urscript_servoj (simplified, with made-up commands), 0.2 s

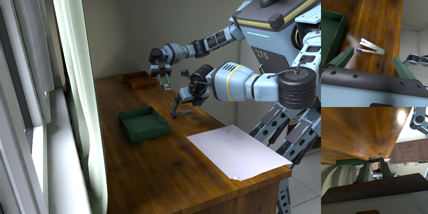R joints 76 50 -45 81 117 -77 95, 545 -240 61, -4 84 -55, -99 -11 -10, 29. L joints 99 43 -79 104 90 -52 -27, 526 75 57, 11 -63 -76, -99 -16 -1, 110. Torso joints 342. Base. Camera 836 1077 492, -18 -91 -38, -97 22 -6
right: servoj([1.3326, 0.8652, -0.7786, 1.4158, 2.0372, -1.3517, 1.6589])
right: rq_move(187)
left: servoj([1.7339, 0.7479, -1.3852, 1.8068, 1.5735, -0.9110, -0.4780])
left: rq_move(1)
set_torso([0.342])
set_base([0.000, 0.000, 0.0000])

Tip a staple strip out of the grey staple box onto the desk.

right: servoj([1.3510, 0.7889, -0.8149, 1.2570, 2.0508, -1.4665, 1.6004])
right: rq_move(192)
left: servoj([1.7341, 0.7486, -1.3850, 1.8082, 1.5737, -0.9108, -0.4776])
left: rq_move(0)
set_base([0.000, 0.000, 0.0001])
